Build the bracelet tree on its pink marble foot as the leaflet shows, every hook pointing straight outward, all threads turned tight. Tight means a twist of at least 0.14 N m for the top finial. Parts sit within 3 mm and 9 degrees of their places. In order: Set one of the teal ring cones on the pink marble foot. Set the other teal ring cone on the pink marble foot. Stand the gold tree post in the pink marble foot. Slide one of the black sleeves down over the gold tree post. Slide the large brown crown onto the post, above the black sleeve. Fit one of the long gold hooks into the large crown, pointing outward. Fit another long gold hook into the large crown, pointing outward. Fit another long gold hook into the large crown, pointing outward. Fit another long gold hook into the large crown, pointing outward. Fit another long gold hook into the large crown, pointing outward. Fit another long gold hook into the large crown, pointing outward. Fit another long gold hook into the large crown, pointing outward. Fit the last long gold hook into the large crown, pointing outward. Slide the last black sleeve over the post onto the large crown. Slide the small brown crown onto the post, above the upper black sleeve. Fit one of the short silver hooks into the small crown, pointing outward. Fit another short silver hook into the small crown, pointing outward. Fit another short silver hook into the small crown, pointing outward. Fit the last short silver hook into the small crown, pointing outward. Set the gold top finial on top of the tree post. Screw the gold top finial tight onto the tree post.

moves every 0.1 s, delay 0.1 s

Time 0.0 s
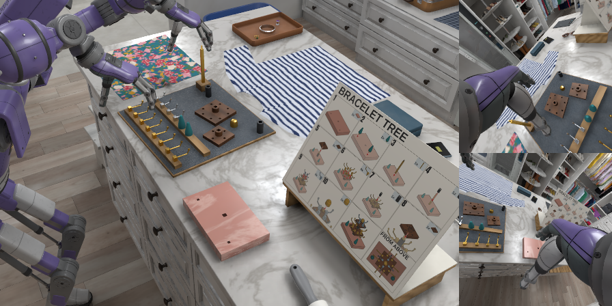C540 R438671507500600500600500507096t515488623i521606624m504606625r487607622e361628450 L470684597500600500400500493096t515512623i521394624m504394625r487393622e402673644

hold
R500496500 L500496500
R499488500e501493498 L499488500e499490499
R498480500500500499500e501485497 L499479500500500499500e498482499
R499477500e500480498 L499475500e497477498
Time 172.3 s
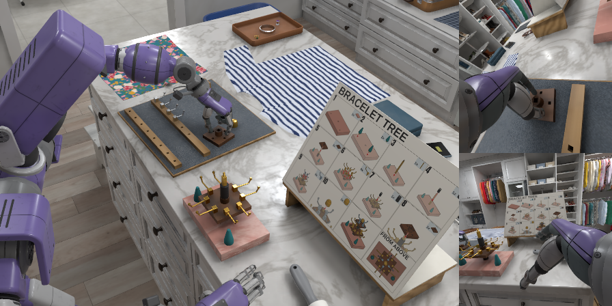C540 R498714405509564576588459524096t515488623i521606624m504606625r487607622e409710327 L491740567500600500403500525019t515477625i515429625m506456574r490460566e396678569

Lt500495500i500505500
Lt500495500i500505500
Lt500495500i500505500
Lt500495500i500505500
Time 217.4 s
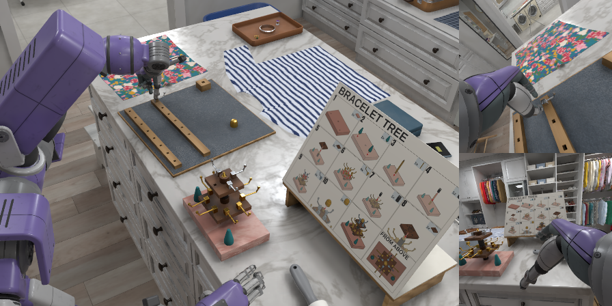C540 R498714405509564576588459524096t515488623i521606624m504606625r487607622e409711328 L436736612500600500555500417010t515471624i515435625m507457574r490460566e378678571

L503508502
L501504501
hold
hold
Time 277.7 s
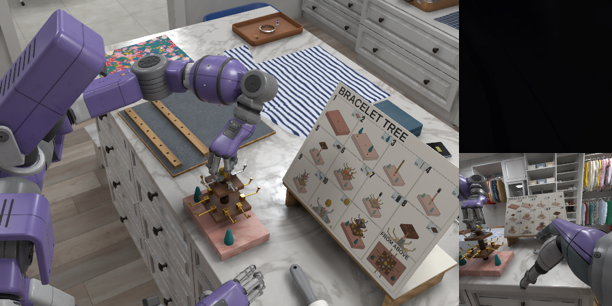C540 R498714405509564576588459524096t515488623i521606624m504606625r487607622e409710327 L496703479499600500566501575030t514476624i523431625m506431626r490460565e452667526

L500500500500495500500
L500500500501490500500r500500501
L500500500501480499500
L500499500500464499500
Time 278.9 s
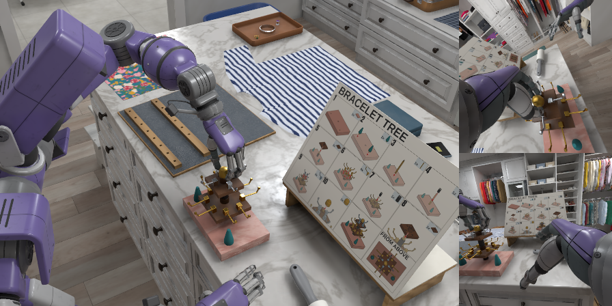C540 R498714405509564577588459524096t515488623i521606624m504606625r487607622e409710328 L496703479500600501419499558030t514476624i523431625m506430626r490460566e429653551

L500500499500453500500
L500500499500451500500
L501499499500448500500
L501499500500446500500
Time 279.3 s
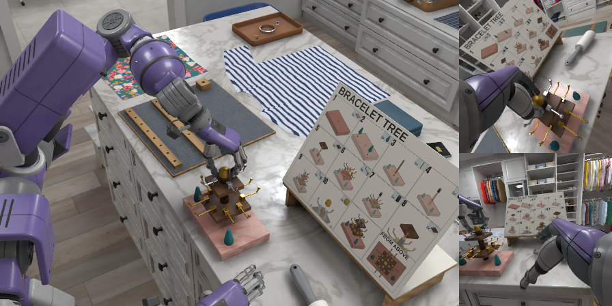C540 R498714405509564576588459524096t515488623i521606624m504606625r487607622e409710327 L496703479499600500401499488030t514476624i523431625m506430626r490460566e434644541

L501500500500445500500e525483456
L501500499501451500500
L500500499501462500500
L499501500501476501500
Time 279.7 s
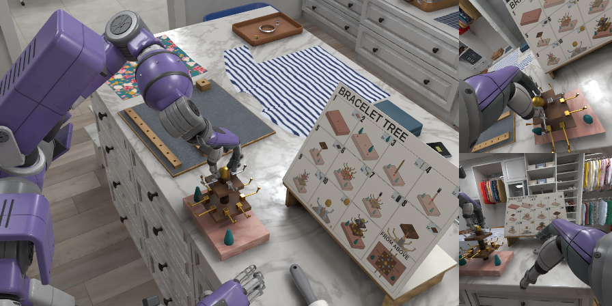C540 R498714405509564576588459524096t515488623i521606624m504606625r487607622e409710327 L496702479500600500432500427030t514476624i523431625m506430626r490460566e442639525

L500500500
L500500500500498500500
hold
hold
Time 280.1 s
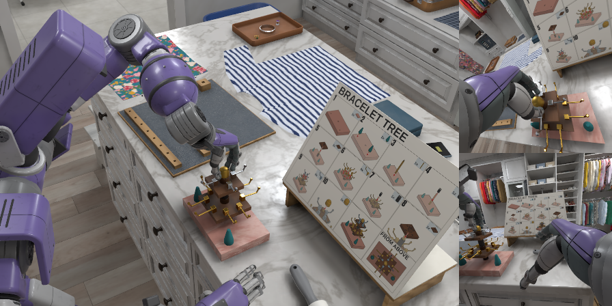C540 R498714405509564576588459524096t515488623i521606624m504606625r487607622e409710327 L496702479500600500438500421030t514476624i523431625m506430626r490460566e444639523

Lt501495500i500505500m500506500
hold
Li500505500m500506500
Lt500501500i500505500m500506500
Li500506500m500506500
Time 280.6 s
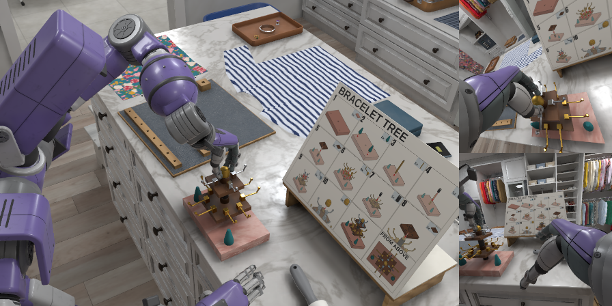C540 R498714405509564576588459524096t515488623i521606624m504606625r487607622e409710327 L496702479500600500438500421021t515472624i523436626m506437626r490460566e444639523

Lt500499500i500501500m500501500
Lt501486497i500503499m500503498r500500499
Lt502475492i499508496m500508495r500500497
Lt503471489i498513495m499513493
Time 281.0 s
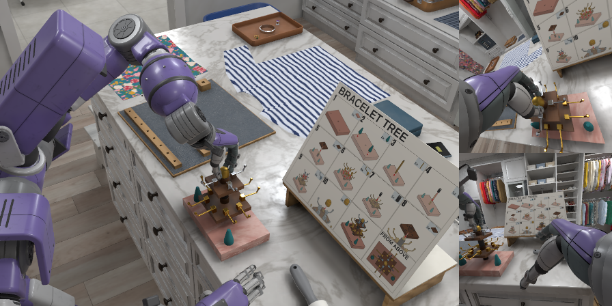C540 R498714405509564576588459524096t515488623i521606624m504606625r487607622e409710327 L496702479500600500438500421018t515471624i524438626m506439626r490460565e444639523

Lr500500497
L500500499500504500500i497515495m500514494r500500497
L500500499500512500500r500500497
L500500500499525500500t501481494i498512496m500510496r500500497e489501520
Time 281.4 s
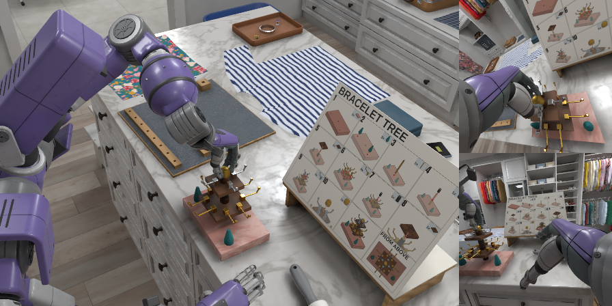C540 R498714405509564577588459524096t515488623i521606624m504606625r487607622e409710327 L496703479500600500434500425016t516470624i523438625m506439625r490459561e443639525

L499500500499540500500t501482494i499511496r500499497
L499500500500551500500
L499500500500554500500t501478493i498512496r500499498e475518543
L500500501499553500500t501475491i497513496m500512495r500499498
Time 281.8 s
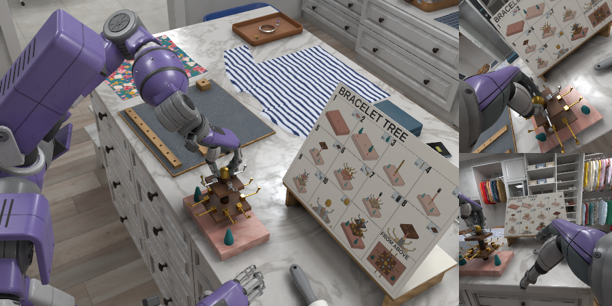C540 R498714405509564577588459524096t515488623i521606624m504606625r487607622e409710328 L496703479500600500403500477017t516470624i524438625m506440625r490459558e434644541

L500500501499551500500t502473490i497514495m499513494
L500500501499547500500i498515495m499513494r500499499e488521520
L500500501499546500500
L501500501499543500500
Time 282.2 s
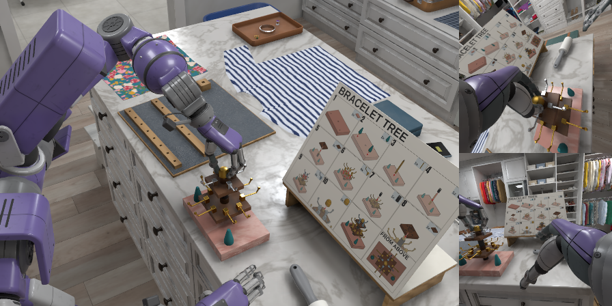C540 R498714405509564576588459524096t515488623i521606624m504606625r487607622e409711327 L496703479500600500413500549016t516470624i524438625m505440625r490457556e429654551

L501500501500535500500
L500500500500528500500
L500500500500524500500e508508496
L500500500500523500500t500481494i498511497m500508497
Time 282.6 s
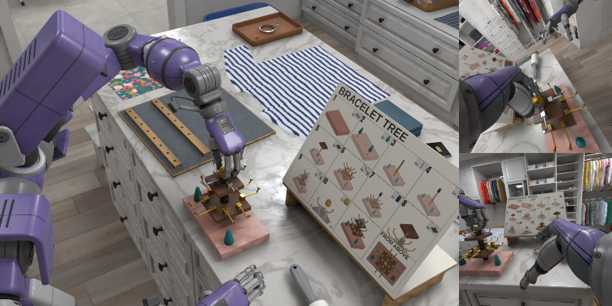C540 R498714405509564576588459524096t515488623i521606624m504606625r487607622e409710327 L496703479500600499447500585016t516470624i524438625m505440625r490457556e432660551

L500500500500524500500
L500500500500524500500
L500500501501523500500t499478492i497513495m500509495
L500500501501523500500t498476491i497515494m500511495
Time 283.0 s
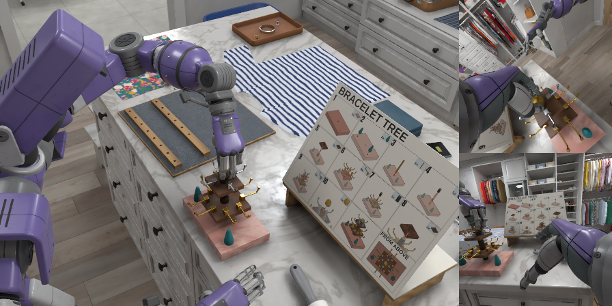C540 R498714405509564576588459524096t515488623i521606624m504606625r487607622e409710327 L496703479500600499479501598016t518470624i525437626m505440625r490457556e437664547

L500500500500523500500t498474490i497517494m500512495e514502486
L500499500500523500500t497474490i497517494m501511495
L499499500501523500500m501510495
L499500500501522500500t495475490
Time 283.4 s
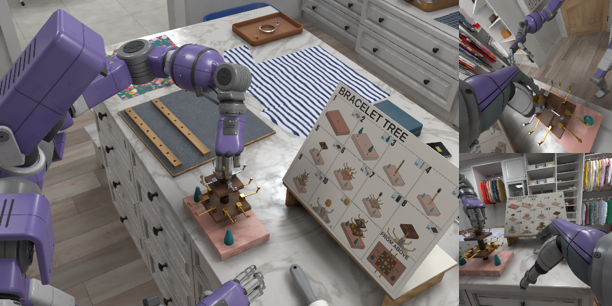C540 R498714405509564576588459524096t515488623i521606624m504606625r487607622e409710327 L497703479500600499513501599015t520469624i524437626m505441625r490457556e443666540

L499499500500517500500
L499499501500511500500t492475490m500509496
L499499501501508500500
L499499501501508500500
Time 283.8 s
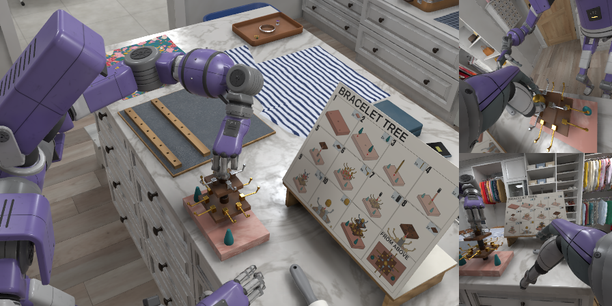C540 R499714405509564576588459524096t515488623i521606624m504606625r487607622e409710327 L497703479500600499535501594014t522469624i524436626m505442625r490457556e446667536

L499499500501508500500t490475490i497518493
L499499500501508500500
L500500501500498500500t489475490m501508496
hold
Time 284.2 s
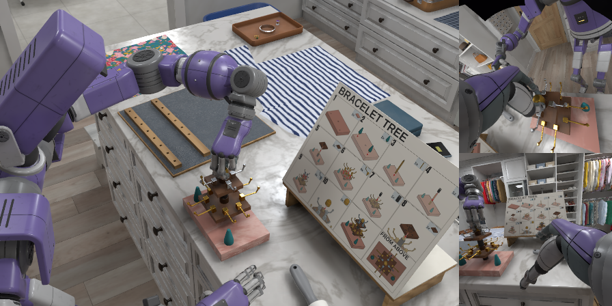C540 R498714405509564576588459524096t515488623i521606624m504606625r487607622e409710327 L497703479500600499544501590014t521469624i524436626m505443625r490457556e448667535

L499500501t488475490
hold
hold
Lt493482494i498513496m500506497
Lt498495498i500504499m500502499
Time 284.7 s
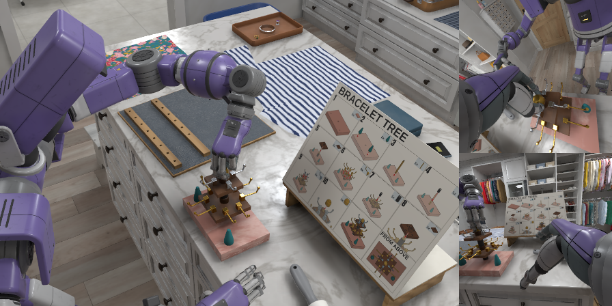C540 R498714405509564577588459524096t515488623i521606624m504606625r487607622e409710327 L497703479500600499539501592015t518469624i524436626m505442625r490457556e447667535

Lt501500500i500499500m500499500
L500500500500501500500t500501500i500499500m500498500
L500500500t500502500i499498500m500497500
Lt499502500i499498500m500497500
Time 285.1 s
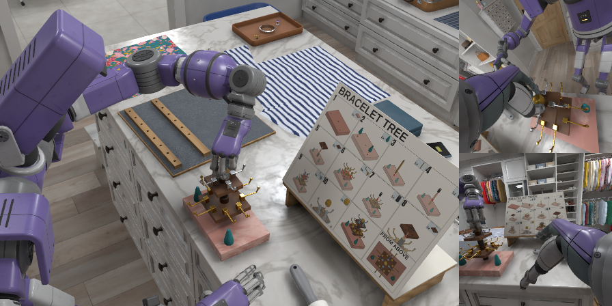C540 R498714405509564577588459524096t515488623i521606624m504606625r487607622e409710327 L496703479500600499540501592020t519472624i524434626m505440625r490457556e447667535

Lt499506500i500495499m500491500r500501502
Lt498504500m501490500r500501505
Lt497502500i500499500r500503506
Lm501498500r500502506
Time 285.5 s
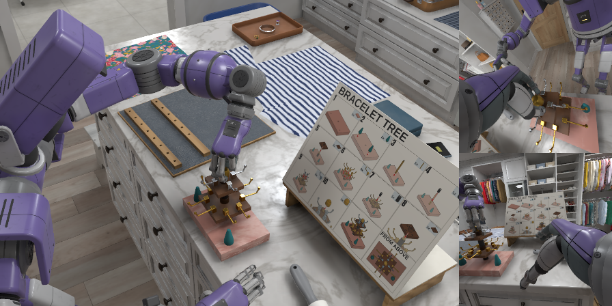C540 R498714405509564576588459524096t515488623i521606624m504606625r487607622e409710327 L496703479500600499540501592031t517476624i524429625m505430625r490459561e447667535

Lt498500500i500501500r500501505
L500500500500499500500
L500500500500496500500
L499500500500491500500
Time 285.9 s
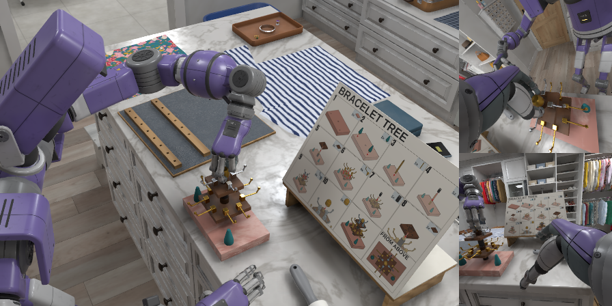C540 R498714405509564576588459524096t515488623i521606624m504606625r487607622e409710327 L497703479500600499538501593031t515476624i524430625m506430625r490460565e447667536

L499499500501483500500
L499499500501467500500e479493525
L499500500500453500500
L499500500500448500500
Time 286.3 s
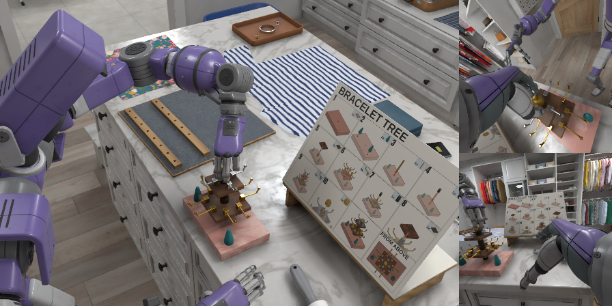C540 R498714405509564577588459524096t515488623i521606624m504606625r487607622e409711327 L496703479500600501493499600031t515476624i524430625m506430625r490460566e439665545

L499499500500447500500e471478521
L499499499500451500500
L499500499499454499500e484471503
L499501499499454500500
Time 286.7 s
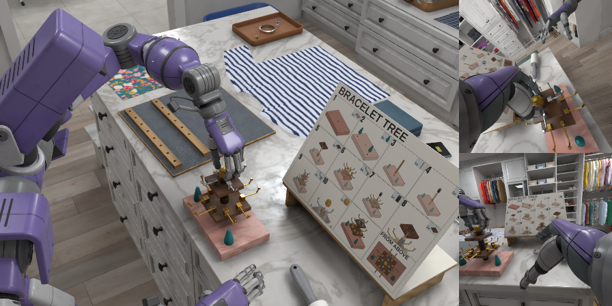C540 R498714405509564577588459524096t515488623i521606624m504606625r487607622e409710328 L496703479500600501427499568031t515476624i524430625m506430625r490460566e429654551

L499499499500455500500
L501499499500454500500
L501500499500450500500
L501500500500449500500
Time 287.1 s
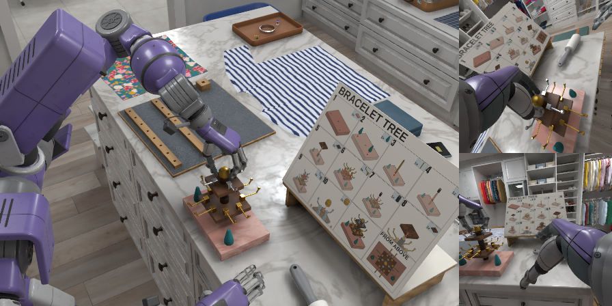C540 R498714405509564576588459524096t515488623i521606624m504606625r487607622e409710327 L496703479499600500400499504031t515476624i524430625m506430625r490460566e432645544

L501499500500456499500
L501500500501464499500
L500500500501471500500
L500500499500478501500
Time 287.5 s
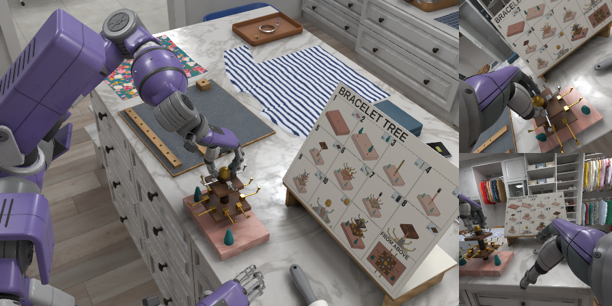C540 R498714405509564576588459524096t515488623i521606624m504606625r487607622e409710327 L496702479500600500414501449031t515476624i524430625m506430625r490460566e439640532

L500500499500489501500
L500501500500497500500
hold
hold
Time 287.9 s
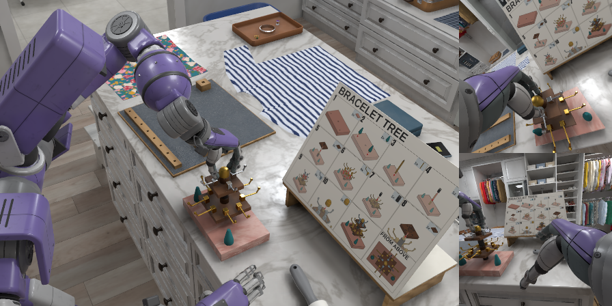C540 R498714405509564576588459524096t515488623i521606624m504606625r487607622e409710327 L496703479500600500420500440031t515476624i524430625m506430625r490460566e441640529

Lt500497500i500504500m500503500
Lt500495500i500505500m500504500
Li500505500m500504500
Lt500496500i500505500m500504500
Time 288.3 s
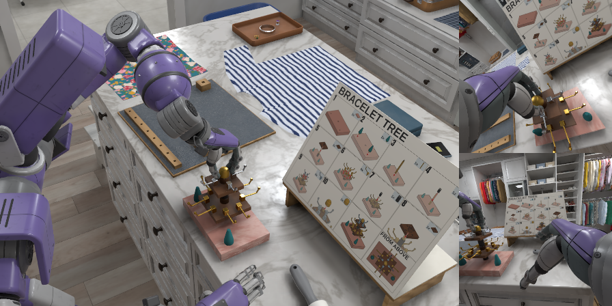C540 R498714405509564576588459524096t515488623i521606624m504606625r487607622e409710327 L496703479500600500419500441023t515472624i524435625m506434625r490460566e441640529

Lt500496500i500505500m500504500
Lt500501500i500501500m500504500
Lt500493498i499503499m500502499
Lt501482494i498508497m500506497r500499498
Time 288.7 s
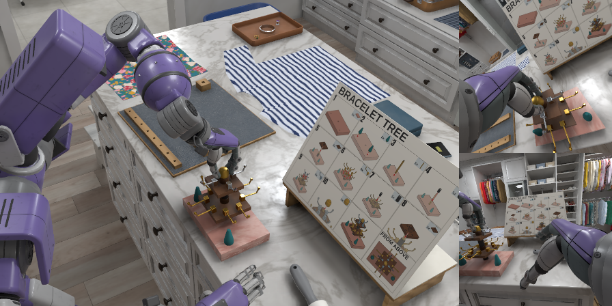C540 R498714405509564576588459524096t515488623i521606624m504606625r487607622e409710327 L496703479500600500419500441020t515472624i524438626m506436625r490460566e441640529

Lt502476492i498511496m500509496r500500497
Lt502481494i499509497m500508497r500500497
L499499500500502500500i499510497m500509497r500500497e498497500
L499499500500509500500r500500497e494498506
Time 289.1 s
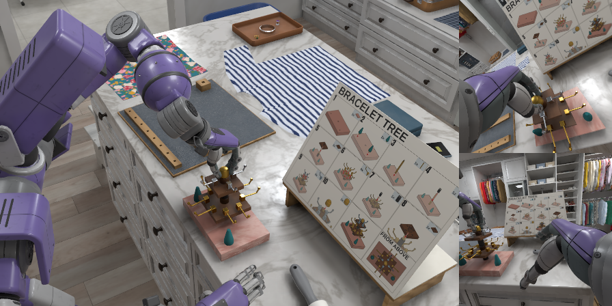C540 R498714405509564576588459524096t515488623i521606624m504606625r487607622e409710328 L496703479500600500419500442017t515469624i524438625m506437625r490460562e440640530

L500499500500516500500r500500497
L500499500500521500500
L500499500500523500500t500481494r500499497
L500499500500523501500t499478492i497511496m500509496
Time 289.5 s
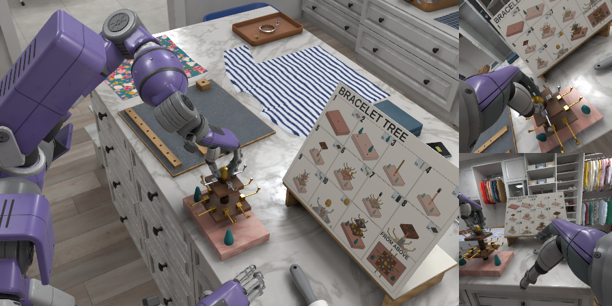C540 R498714405509564576588459524096t515488623i521606624m504606625r487607622e409710327 L496703479500600501406500467016t519469624i524439625m506437625r490459558e437642536

L500499500500523500500t498476490i497513495m500511495e489507518
L500499500499524500500t497474490i498514495r500499499
L500499500499524500500t495475490
L499499500499523500500t493475490r500499499
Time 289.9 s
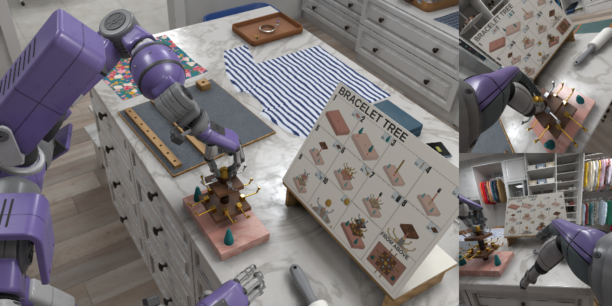C540 R498714405509564576588459524096t515488623i521606624m504606625r487607622e409710327 L496703479500600501400500502015t522468624i525438625m506439624r490458556e432646544

L499499500500521500500t492475490
L500499500500516500500t490476490e494504507
L500500500500499500500
Lt486477490
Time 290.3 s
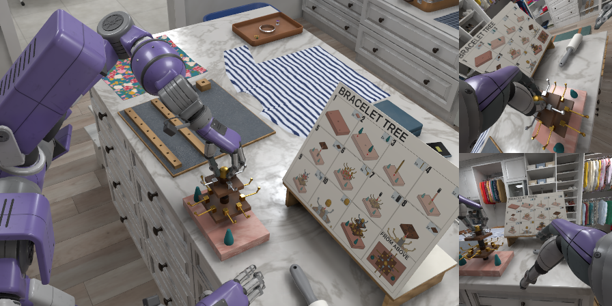C540 R498714405509564576588459524096t515488623i521606624m504606625r487607622e409710327 L496703479501600501402500518013t524466623i525439625m505438624r490457556e431647547

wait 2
Lt486477490i497513495m501511495
Lt491480492i497511496m500510495
Lt494491497i499505498m500505498
Lt500501500i501500500m500499500
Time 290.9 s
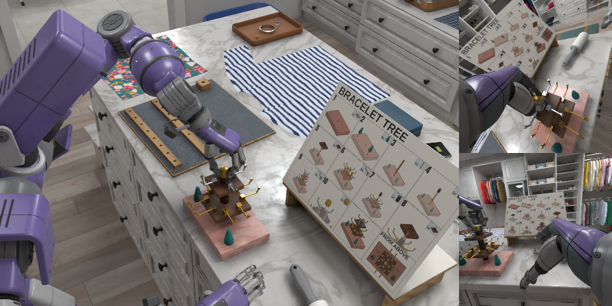C540 R498714405509564576588459524096t515488623i521606624m504606625r487607622e409710327 L496703479501600501401500516013t523466623i525439625m505438624r490457556e431647546

Li500499500
Lt500501500i500498500m500498500
Lt499502500i500498500m500498500
Lt499504500i500496500m500496500
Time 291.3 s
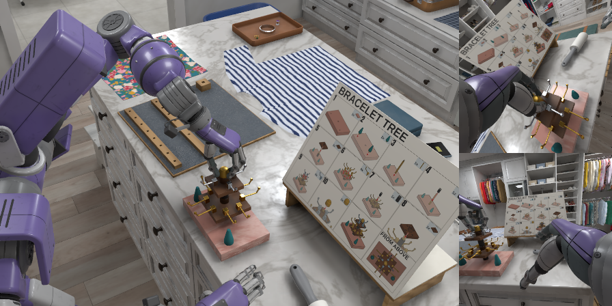C540 R498714405509564576588459524096t515488623i521606624m504606625r487607622e409710327 L496703479500600501401500516017t525469624i525437625m505436625r490457556e431647546

Lt494511500i499490500m501489500r500502504
Lt493512500i499489500r500501505
Lt494508500r500500506
Lt496503500i499497500r500501506
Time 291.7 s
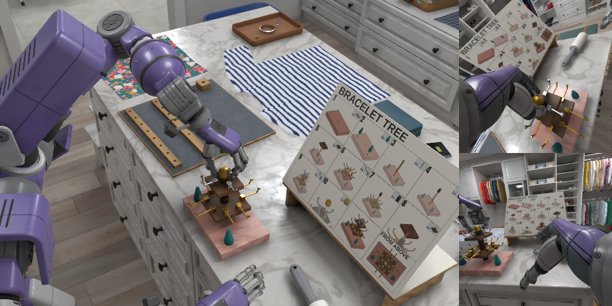C540 R498714405509564576588459524096t515488623i521606624m504606625r487607622e409710327 L496703479500600501401500516039t518480624i524426625m505425625r490459560e431647546

hold
Lr500501503
L500499500m501500500
L500497500
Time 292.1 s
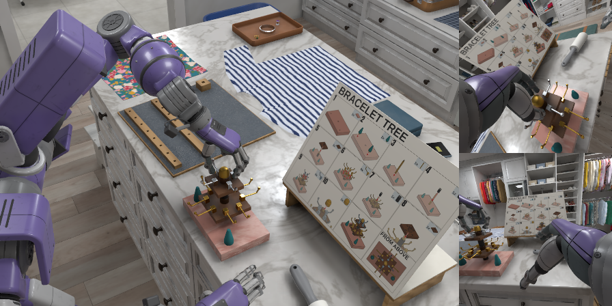C540 R498714405509564576588459524096t515488623i521606624m504606625r487607622e409710327 L496703479500600501401500516042t516481624i524425625m506424625r490460566e431647546

L500491500
L499485500
L491476501
L479467504
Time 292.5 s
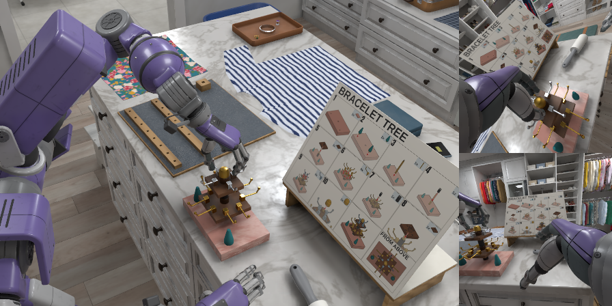C540 R498714405509564576588459524096t515488623i521606624m504606625r487607622e409710327 L495698479500600501401500516042t516481624i524425625m506424625r490460566e429645547

L465469506e479497515
L455476508e477505519
L460485508e481509517
L471491506e487507511
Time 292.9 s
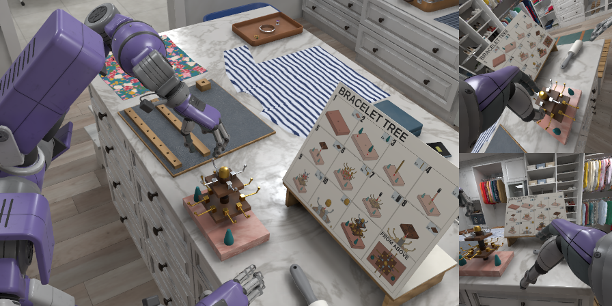C540 R498714405509564577588459524096t515488623i521606624m504606625r487607622e409710327 L480686482501600501401501516042t516481624i524425625m506424625r490460566e419646554

L485496503
L494498501
hold
hold
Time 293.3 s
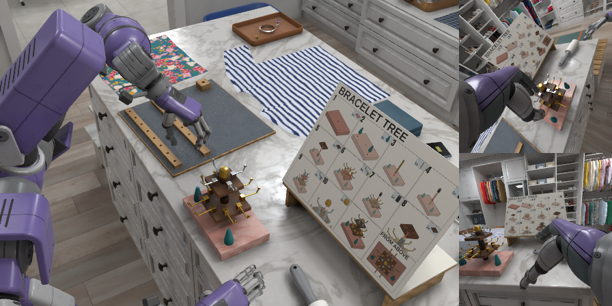C540 R498714405509564577588459524096t515488623i521606624m504606625r487607622e409710327 L474684483501600501401500516042t516481624i524425625m506424625r490460566e418646555

hold
hold
hold
hold
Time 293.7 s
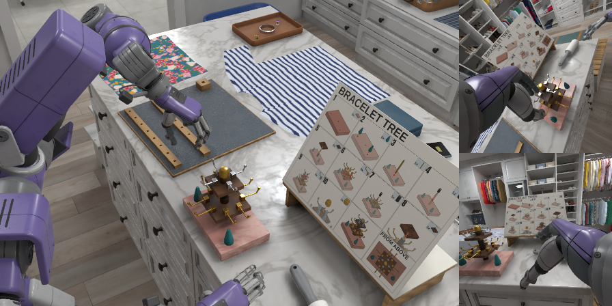C540 R498714405509564577588459524096t515488623i521606624m504606625r487607622e409710327 L474684483500600501401500516042t516481624i524425625m506424625r490460566e418646555

hold
hold
hold
